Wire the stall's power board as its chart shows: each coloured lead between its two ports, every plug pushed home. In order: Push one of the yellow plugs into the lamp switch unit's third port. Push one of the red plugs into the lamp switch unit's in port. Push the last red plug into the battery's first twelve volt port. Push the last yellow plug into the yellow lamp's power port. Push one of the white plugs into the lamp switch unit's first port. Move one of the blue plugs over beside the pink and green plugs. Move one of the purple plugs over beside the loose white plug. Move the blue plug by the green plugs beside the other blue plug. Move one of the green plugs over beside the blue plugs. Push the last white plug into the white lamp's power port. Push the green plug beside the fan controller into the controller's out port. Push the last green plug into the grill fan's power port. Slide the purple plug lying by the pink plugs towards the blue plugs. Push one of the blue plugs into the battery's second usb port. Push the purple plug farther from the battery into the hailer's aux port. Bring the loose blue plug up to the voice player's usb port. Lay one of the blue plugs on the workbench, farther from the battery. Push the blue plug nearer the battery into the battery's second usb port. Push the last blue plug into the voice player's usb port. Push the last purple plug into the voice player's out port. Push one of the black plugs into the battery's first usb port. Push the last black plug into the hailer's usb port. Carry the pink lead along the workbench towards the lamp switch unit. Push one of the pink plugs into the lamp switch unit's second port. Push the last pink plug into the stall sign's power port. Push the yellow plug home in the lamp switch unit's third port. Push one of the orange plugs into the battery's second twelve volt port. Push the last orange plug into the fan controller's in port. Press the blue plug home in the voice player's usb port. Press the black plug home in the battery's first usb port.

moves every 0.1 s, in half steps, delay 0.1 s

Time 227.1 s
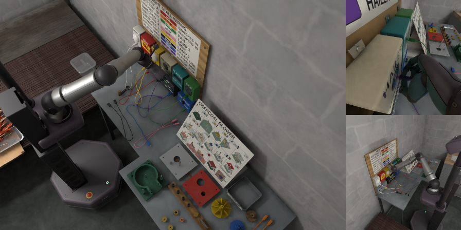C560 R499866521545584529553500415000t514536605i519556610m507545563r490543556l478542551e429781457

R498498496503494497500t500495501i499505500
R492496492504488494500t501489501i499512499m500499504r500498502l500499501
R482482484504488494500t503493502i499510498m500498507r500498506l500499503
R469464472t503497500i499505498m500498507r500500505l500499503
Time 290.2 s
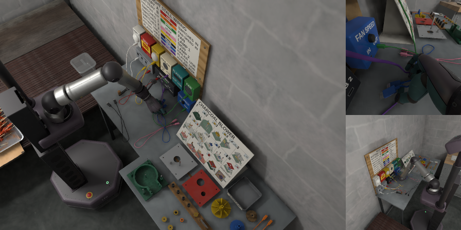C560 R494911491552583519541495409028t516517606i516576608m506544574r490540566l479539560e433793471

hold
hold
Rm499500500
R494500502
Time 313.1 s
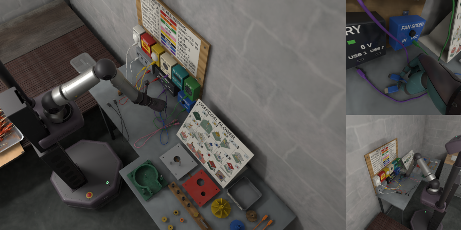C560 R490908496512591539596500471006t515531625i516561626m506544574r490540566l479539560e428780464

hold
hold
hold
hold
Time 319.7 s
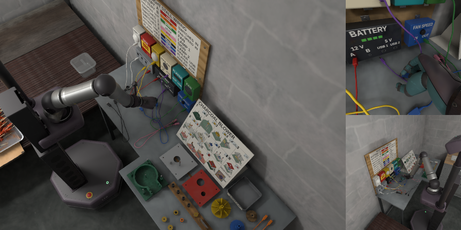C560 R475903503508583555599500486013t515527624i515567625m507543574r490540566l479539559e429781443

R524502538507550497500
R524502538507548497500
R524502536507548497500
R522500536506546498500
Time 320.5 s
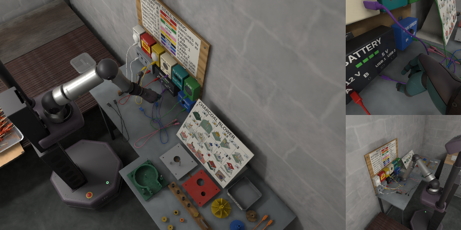C560 R483903514535579550582500442013t515527624i515567625m507543574r490540566l479539559e429784468

R501498502500504500500
hold
hold
hold
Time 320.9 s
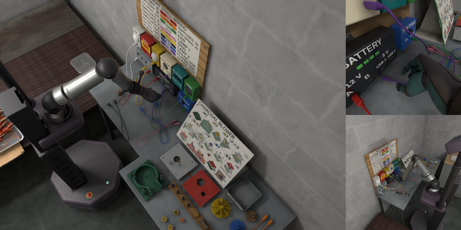C560 R483903514537579549580500440013t515527624i515567625m507543574r490540566l479539559e429785470

R510508513t500501500
R520516526t500505499i501496499
R529528538t500502500i500498500
R530532540t500503499i500497499
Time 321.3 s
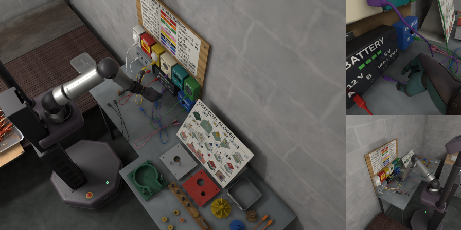C560 R485905517537579549580500440009t515530624i515565625m507543574r490540566l479539559e429786471

R525534533t501507498i501494498m500500498r500500498l500501498
R516532524t500501500i500499500m499500500r500500501l500501500
R510522513t500503500i500497500m500500499r500500499l500500499
Rt500506499i501494499m500500497r500500497l500500498
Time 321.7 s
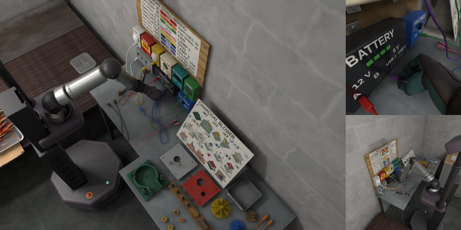C560 R489910522537579549580500440004t516533623i516562624m506543573r490540565l478540559e431792475

Rt499496501i499503501m500500501r500500501l500500501
Rt499493501r500500502
Rt499490502
Rt498492501
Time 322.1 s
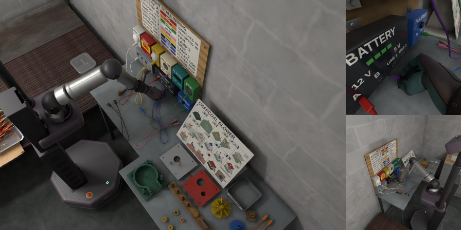C560 R490911522537579549580500440006t516532624i515562625m506543574r490540566l478539559e432794476

Rt498496501
Rt498504500i500497500
Rt499505500
Rt499505500i501496500
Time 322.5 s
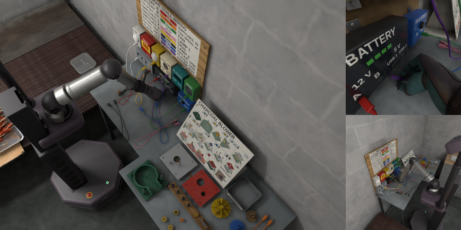C560 R490911522537579549580500440007t516530625i515562625m506543574r490540566l478540559e432794476

Rt499506500i501496501
Ri500496501
Rt498506500i500494500
Rt498506499i500493499
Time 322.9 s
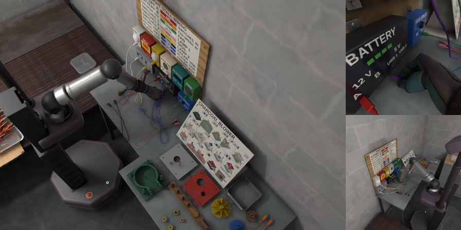C560 R490911522537579549580500440001t517535625i516558626m506543574r490540566l478540559e432794476

Rt499506498i501494498
Rt500510496i502490496m500500497r500500497l501500498
hold
Rt499507498m500500497r500500497l501500497
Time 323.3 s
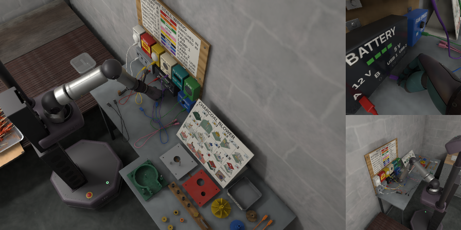C560 R490911522537579549580500440000t517538624i517553625m506543572r490540564l479540558e432794476

Rm500500497r500500497
Rm500500497r500500497l500500498
Rm500500497r500500497l500500498
hold
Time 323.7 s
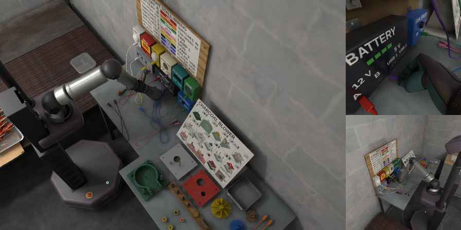C560 R490911522537579549580500440000t517538624i517552625m506543568r490540560l479540555e432794476

Rm500501498r500501498l500501498
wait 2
R492500492
R480498484
R471498477500496500500
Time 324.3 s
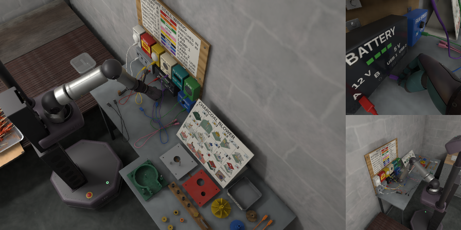C560 R489911522537579549580500440000t517539624i517552624m506544566r490541559l478541553e432794476

R469498478502492499500r500501500
R473496483502490499500m500500499
R481498491500488500500t500505498i501496499r500501499l500501499
R485498495500486500500t499503500i500500501m500499509r500499508l500498506
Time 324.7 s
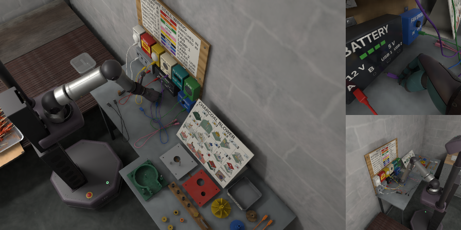C560 R485911519535579551582500443000t516540624i517551624m506544566r490542558l478541553e432792473

R490498498500486500500t499503501m500499509
R490498498500484500500i499497500
R490500498500484500500t500506500i500496499
R490500498500484500500t500507499i501495498
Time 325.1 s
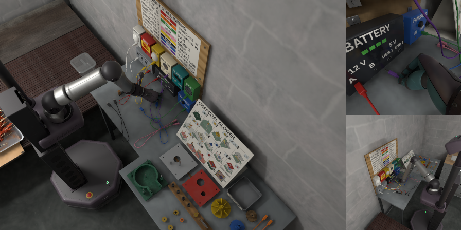C560 R483911519531579553587500450000t515541625i516553626m506543574r490540566l478539559e432791471

R493500499t500505498i501496499
Rt500510497i502489497m500500498r500500498l501501499
R496500500t500512496i502487496m500500497r500500497l501501497
Rm500500497r500500497
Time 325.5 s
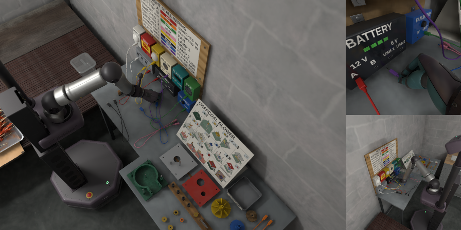C560 R482911519528579555589500455000t515542625i517553626m506543573r490541565l479539558e433791469

R499498498m500500497r500500497l501500498
Ri501488496m500500497r500500497l500500498
Rm500500497r500500497l500500498
Rm500500497r500500497l500500498
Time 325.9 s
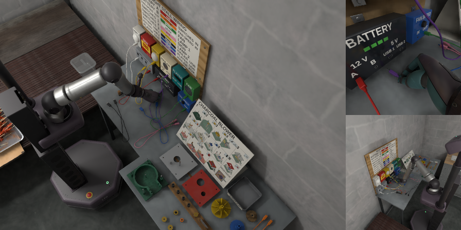C560 R482911519528579555589500455000t515542625i517552626m506543569r490540561l479540555e433791469

Rm500500497r500500497l500501498
Rm500500497l500501498
Rm500500497r500501498l500501498
Rm500501498
Rm500501498r499501499l500501499
Rm500501499r499501499
hold
Rr500501499
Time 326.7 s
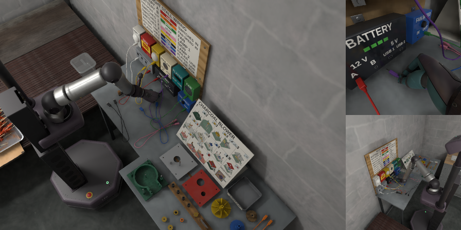C560 R482911519528579555589500455000t515542626i517551626m506545563r490542556l478542551e433791469

Rr500501499
Rr500501499
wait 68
R493478494
R485456485500496500500t501507498i501494498m500500502r500500501l500500501
R472440464500486500500t501494499i500507500m500499506r500499504l500500503
